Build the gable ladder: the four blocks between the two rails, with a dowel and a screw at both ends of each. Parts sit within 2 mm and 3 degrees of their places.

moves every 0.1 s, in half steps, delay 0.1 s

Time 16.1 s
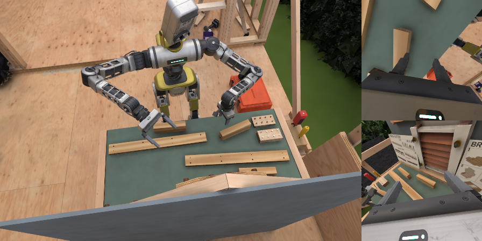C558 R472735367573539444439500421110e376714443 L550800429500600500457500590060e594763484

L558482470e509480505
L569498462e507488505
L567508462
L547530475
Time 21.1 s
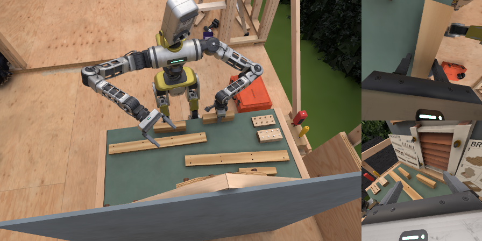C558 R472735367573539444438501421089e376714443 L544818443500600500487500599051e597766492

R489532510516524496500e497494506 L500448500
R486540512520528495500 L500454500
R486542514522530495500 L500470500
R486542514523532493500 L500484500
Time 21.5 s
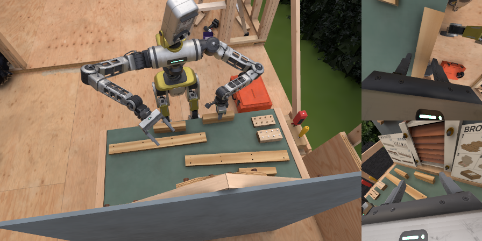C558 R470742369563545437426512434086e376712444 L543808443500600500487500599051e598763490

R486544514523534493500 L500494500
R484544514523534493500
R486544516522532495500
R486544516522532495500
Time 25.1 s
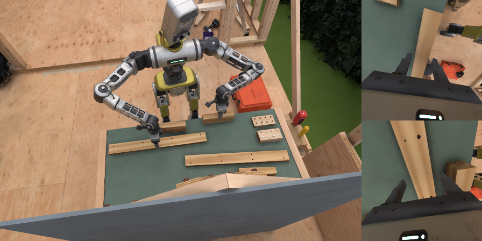C558 R448814402500600499488501599086e388731430 L544807443500600500487500599051e598762490

R500520498
R500534500
R500544500
R502540500502498500500
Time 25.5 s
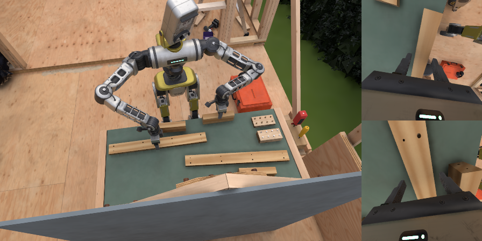C558 R448819402500600499488501599086e388733429 L544807443500600500487500599051e598762490

R500528500
R500512500500500500500
R500504500
hold
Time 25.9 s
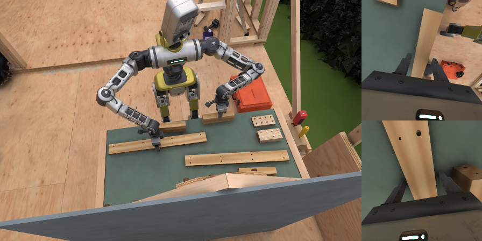C558 R448824402500600500487500599086e390736428 L544807443500600500487500599051e598762490

hold
R500500500500500500462
hold
hold
hold
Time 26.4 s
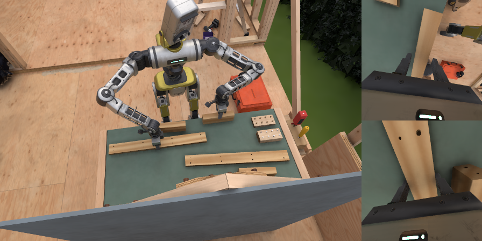C558 R448824402500600500487500599063e390736428 L544807443500600500487500599051e598762490

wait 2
R500486500
R500472500
R500450498500494500500e491470507
R500432500500488500500
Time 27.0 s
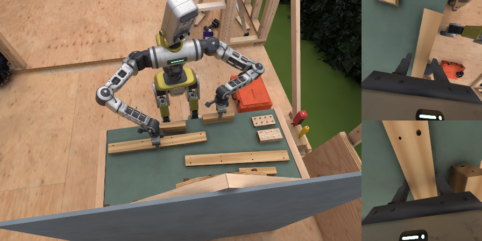C558 R448821402500600500487500599063e389735428 L544807443500600500487500599051e598762490

R500418500500478500500
R502412500500470500500
R500408498500466500500
R500404500500464500500e492462513
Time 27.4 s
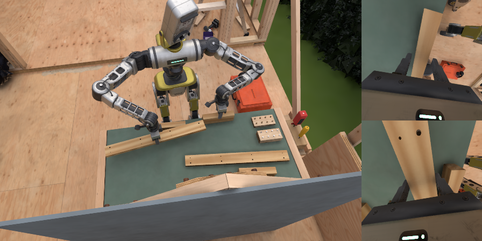C558 R448804402500600500469500595063e386728431 L544807443500600500487500599051e598762490

R500402500500462500500e490460516
R500402500500462500500e496464513
R500404500500464500500e498468512
R502402500500464500500e502466512
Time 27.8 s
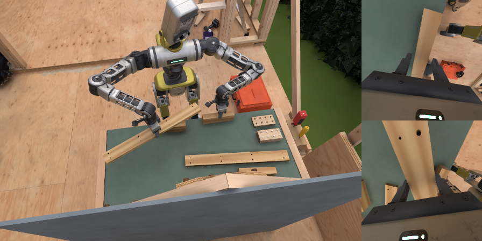C558 R448783402500600500443500582063e384720434 L544807443500600500487500599051e598762490

R502402500500464500500e503468510
R502402500498462500500e507466509
R500404500498462500500
R504406497500464500500
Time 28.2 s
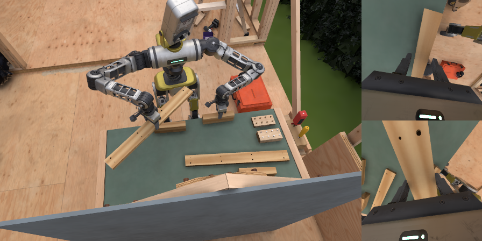C558 R448763402500600500422500563063e385713436 L544807443500600500487500599051e598762490

R512414496500464502500
R521424493500464502500
R533436489500462500500
R542448486500462500500
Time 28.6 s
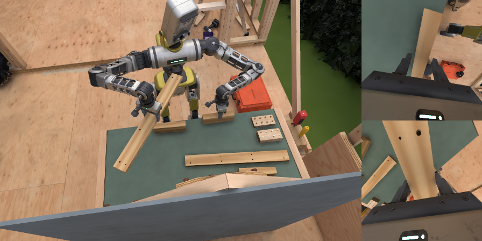C558 R451745401500600501408500539063e390708436 L544807443500600500487500599051e598762490

R556462482498464500500e561476485
R568472478498464500500e568482482
R577482475498464500500e580488479
R585492474500462500500e588496480
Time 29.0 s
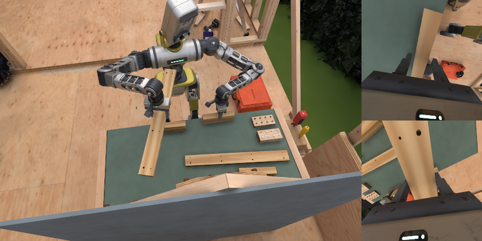C558 R464738397500600500401500511063e402703432 L544807443500600500487500599051e598762490

R590498477500462500500e591500485
R591500483498464500500e590502491
R587498498498464498500e582502497
R583498513498464498500e573502502
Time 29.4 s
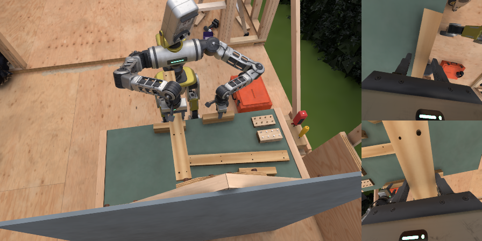C558 R483738392500600500401500483063e422703429 L544807443500600500487500599051e598762490

R579498531498462500500e562498508
R575500544500462500500e554498509
R565508549500462500500e541502506
R555522547500464500500e527508504
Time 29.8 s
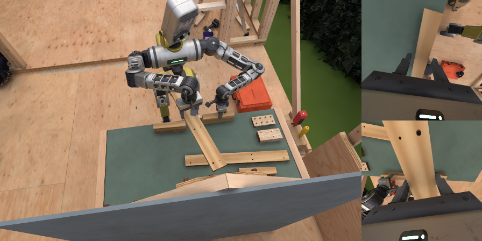C558 R499738400500600500410500456063e436703430 L544807443500600500487500599051e598762490

R541540537500464500500e518516496
R528556524502462500500e507526489
R514574514502462500500e496534482
R505586505500464500500e489540479
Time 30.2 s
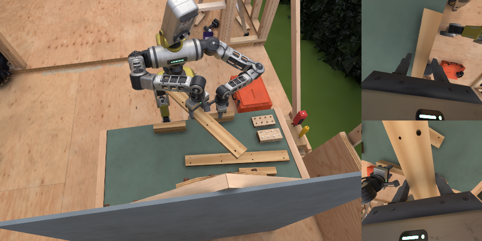C558 R507748406500600500427500432063e440707429 L544807443500600500487500599051e598762490

R500590502500464500500e487544480
R500592500500462500500e491546481
R500594500500462500500e494548483
R500594500500464500500e496548484
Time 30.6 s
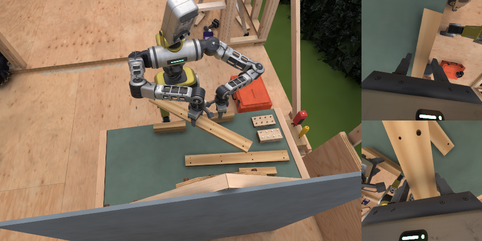C558 R508768407500600500449500414063e438716424 L544807443500600500487500599051e598762490

R498594500500464502500e498548488
R498592500500464502500e499550490
R500592500500464500500e501550492
R500592500500464500500e505544495
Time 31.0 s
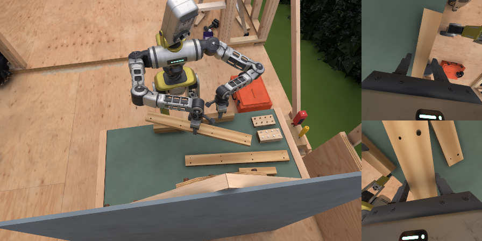C558 R508789407500600500474500403063e437727421 L544807443500600500487500599051e598762490

R500594500500462500500
R500592502500464500500
R500582500500468500500
R498572500500474500500
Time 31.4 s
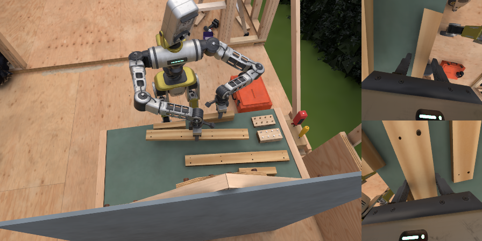C558 R508809407500600500502500400063e438738421 L544807443500600500487500599051e598763490

R500560500500484500500
R500554502e511522505
R500538500e508516503
R500524500498500500500e504512501
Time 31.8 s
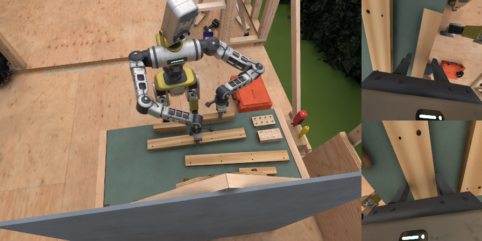C558 R508822407500600501512500401063e440745421 L544807443500600500487500599051e598762490

R500510500e502506502
R500502500500498500514
R500502500
hold
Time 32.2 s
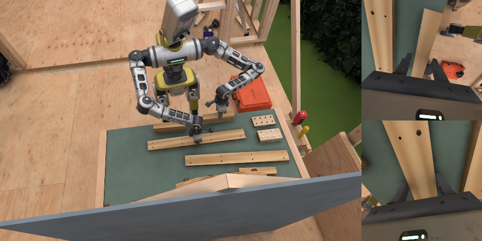C558 R508825407500600500513500401077e441747422 L544807443500600500487500599051e598762490

hold
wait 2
R500490500 L500492500500496500468
R500480500 L502482500500490500500
R500464500 L506470499500482500500
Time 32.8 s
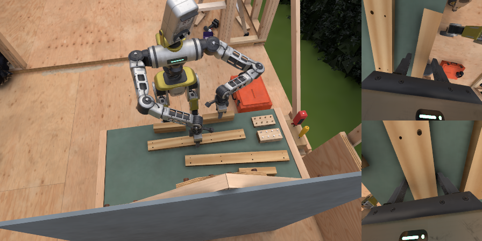C558 R508824407500600500513500401078e441747422 L544806443500600500486500599049e598762490

R500454500 L512462500500474500500
R500456500 L524464499500466500500
R500470502 L538470499500464500500
R500486500 L552482497502462500500
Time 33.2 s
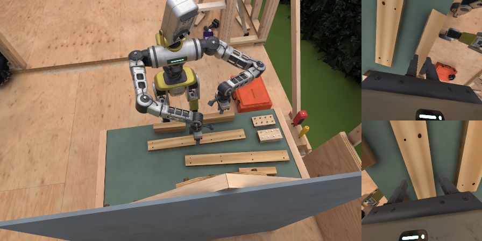C558 R508816407500600500513500401078e439743421 L546799443500600500468500595019e599759491

L562492497502462500500
L568498497500462500500
L570500496500462500500
L570500496500462500500
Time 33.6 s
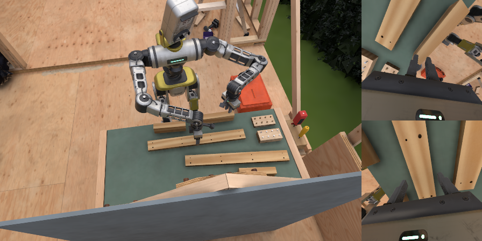C558 R508814407500600500513500401078e439742421 L559797442500600500443500582019e602755498

L570500496500462500500
L570500498500462498500
L570500498500462498500
L570500496500462500500
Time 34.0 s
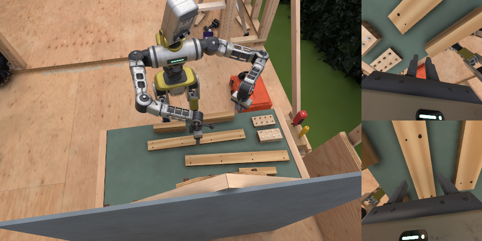C558 R508814407500600500513500401078e439742421 L574797442500600500423500563019e605752506

L570500496500464500500
L568502497500464498500
L564506497500462498500
L556514496500462500500
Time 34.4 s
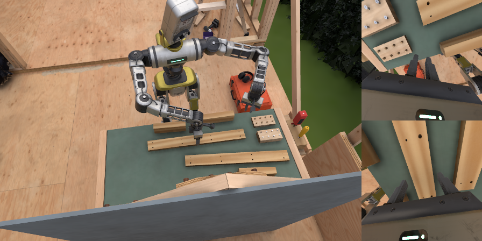C558 R508814407500600500513500401078e439742421 L590797441500600500407500537019e606750511

L548522497500462500500
L538532499500462500500
L530540498500462498500
L518546499500466498500
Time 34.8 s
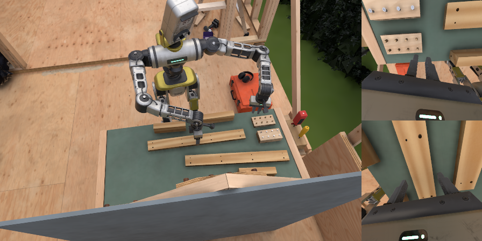C558 R508814407500600500513500401078e439742421 L599801440500600500401500513019e606751512

L510546499500470500500
L504536499500478500500
L500524500500486500500
L500512500
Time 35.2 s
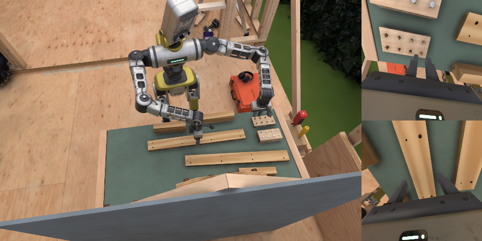C558 R508814407500600500513500401078e439742421 L602810440500600501400500490019e605753512

hold
hold
hold
L500506502
L500516502
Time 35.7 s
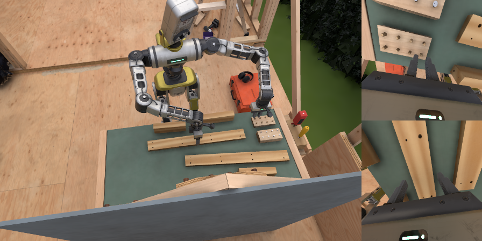C558 R508814407500600500513500401078e439742421 L602812440500600501401500488019e605754512

L500526502
L500532502
L500528502
L500520502
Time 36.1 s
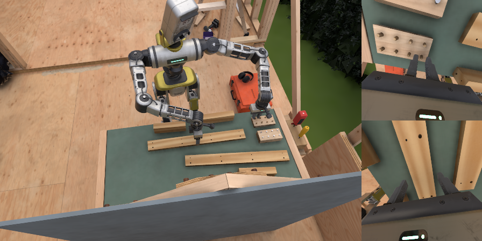C558 R508814407500600500513500401078e439742421 L602817441500600500401500488019e605755512

L500510500
hold
hold
L500500500500500500480
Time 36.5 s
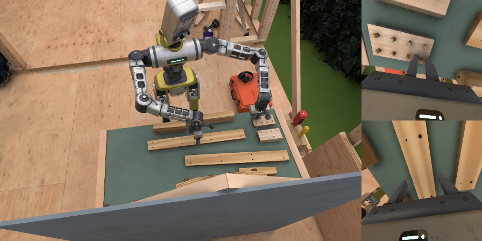C558 R508814407500600500513500401078e439742421 L602820441500600500401500488019e605756512

hold
hold
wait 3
L500488500
L500476500
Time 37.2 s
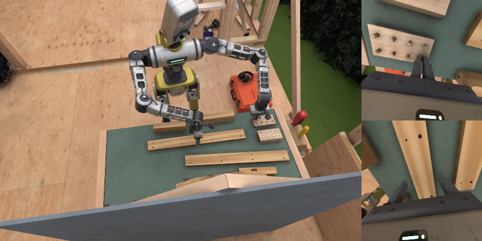C558 R508814407500600500513500401078e439742421 L602820441500600500401500488006e605756512

L499462496
L495456491
L484462472498500498500
L471472450
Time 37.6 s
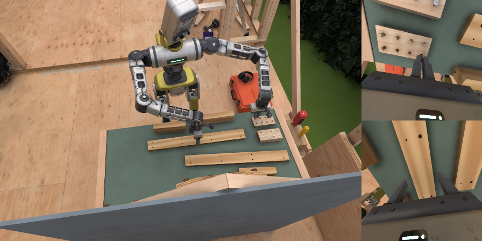C558 R508814407500600500513500401078e439742421 L602813440500600500401500488006e605754512

L456480431498500498500e487514433
L446482421496500499500
L438492420
L431504425
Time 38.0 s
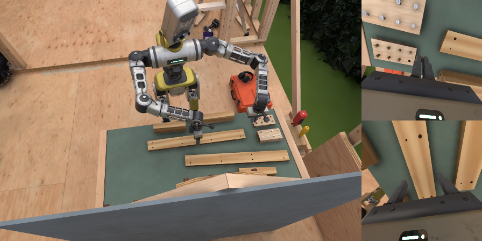C558 R508814407500600500513500401078e439742421 L593808427501600498401501488006e602757499

L431516439502500500500
L437524454504500501500
L453522470
L471514484
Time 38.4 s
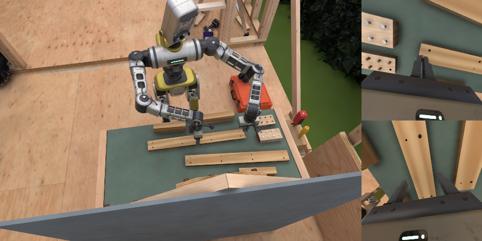C558 R508814407500600500513500401078e439742421 L579810414501600500401501488006e595761484

L487506494500500502500
hold
hold
hold
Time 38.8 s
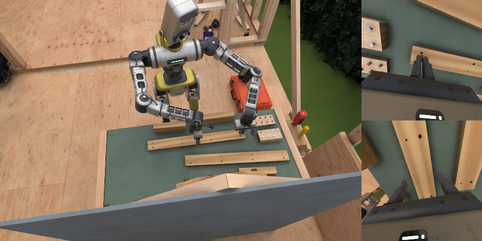C558 R508814407500600500513500401078e439742421 L575812411500600500401500488006e593763481

L502506498
L502514498
L502522500
L500524500
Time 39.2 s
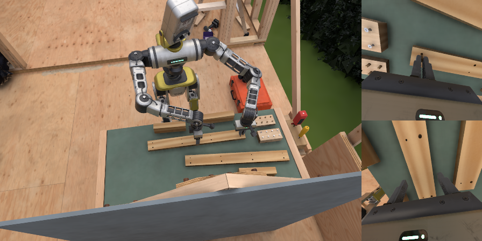C558 R508814407500600500513500401078e439742421 L575815411500600500401500488006e592763481

L500524500
L500518500
L502510500
hold
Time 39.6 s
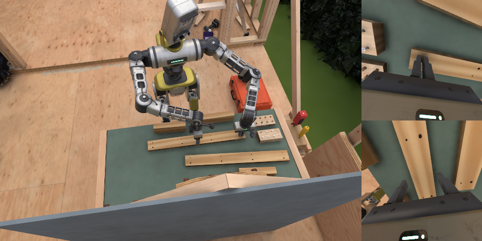C558 R508814407500600500513500401078e439742421 L575818411500600500401500488006e592765481

hold
hold
hold
hold
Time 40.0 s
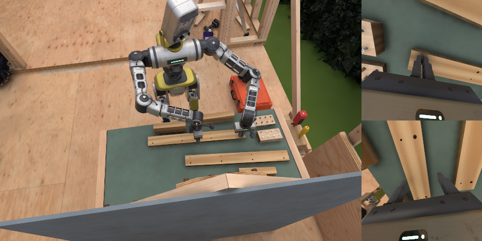C558 R508814407500600500513500401078e439742421 L576819411500600500401500488005e592765481

hold
L500500498498500498512
L498498500
hold
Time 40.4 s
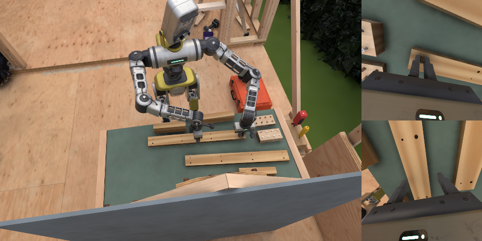C558 R508814407500600500513500401078e439742421 L575819411500600500401500488018e592765481

hold
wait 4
L500498500
L500488500
L502474500
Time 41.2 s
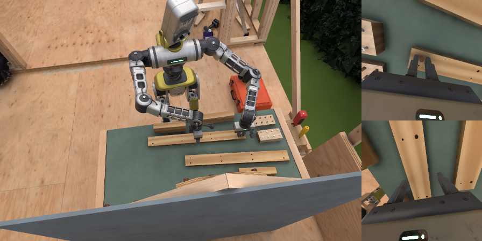C558 R508814407500600500513500401078e439742421 L575818411500600500401500488018e592765481

L506464503
L514462510
L532476526
L554494541500500500503
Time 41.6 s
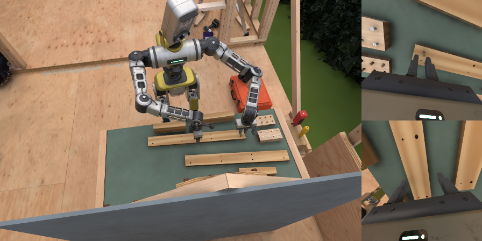C558 R508814407500600500513500401078e439742421 L577811413500600500401500488018e593762482

L573504556e537480561
Re500494500 L582506563
L581504561
L573504556
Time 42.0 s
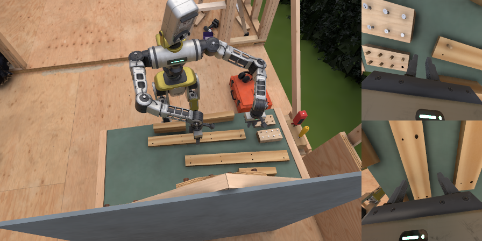C558 R508814407500600500513500401078e439742421 L593812424500600500401500488021e600759494

L552504541
L532502526
L516502512
hold
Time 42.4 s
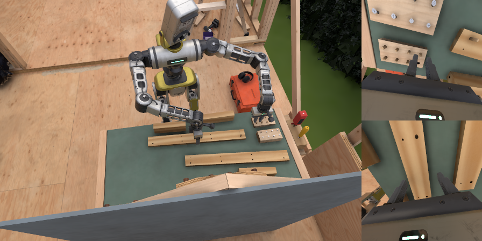C558 R508814407500600500513500401078e439741421 L603812432500600500401500488021e604756504

hold
hold
L500506500
L500516500
L500526500
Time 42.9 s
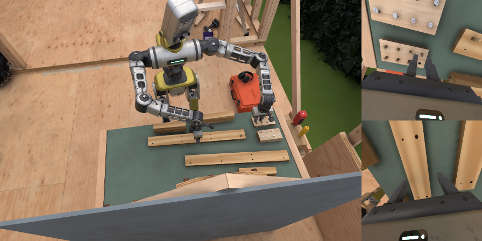C558 R508814407500600500513500401078e439741421 L603814432500600500401500488021e604757505

L500532500
L500528500
L498520500
L498510500
